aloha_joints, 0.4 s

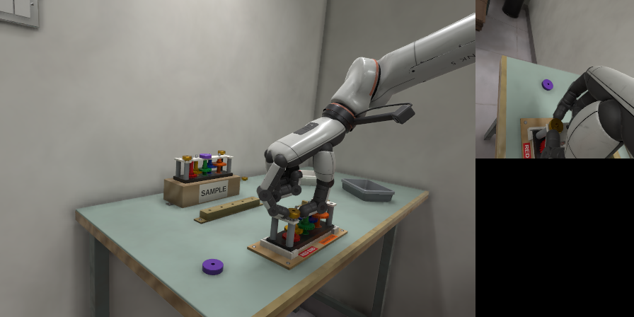R joints -27 -3 114 21 70 -106, 399 325 875, 0 1 -100, -9 100 1, 8, tips 24 46 154, 25 87 156, 9 63 91, -14 59 82, -31 58 74. Torso joints 302. Base. Camera -83 515 1065, 97 -16 -17, -15 -99 7
[-0.474, -0.052, 1.992, 0.370, 1.229, -1.846, 0.06, 0.024, 0.046, 0.154, 0.025, 0.087, 0.156, 0.009, 0.063, 0.091, -0.014, 0.059, 0.082, -0.031, 0.058, 0.074, 0.302, 0.000, 0.000, 0.000]

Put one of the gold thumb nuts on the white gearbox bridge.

[-0.474, -0.053, 1.992, 0.370, 1.229, -1.847, 0.08, 0.024, 0.043, 0.154, 0.025, 0.091, 0.156, 0.009, 0.063, 0.094, -0.014, 0.058, 0.085, -0.031, 0.058, 0.077, 0.302, 0.000, 0.000, 0.000]
